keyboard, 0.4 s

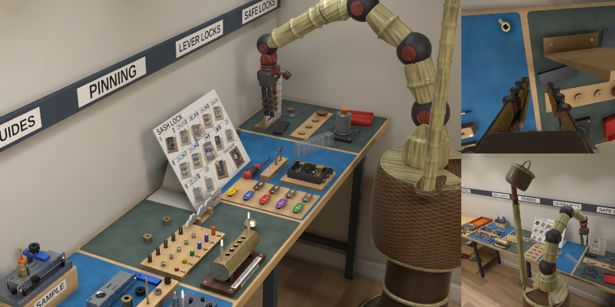R 163 1018 2551, 9 99 13, 52 -16 84, 33. Base. Camera 1137, 0 43 90, 100 0 0

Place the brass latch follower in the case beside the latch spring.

> a88 f23 i3 q14 l1
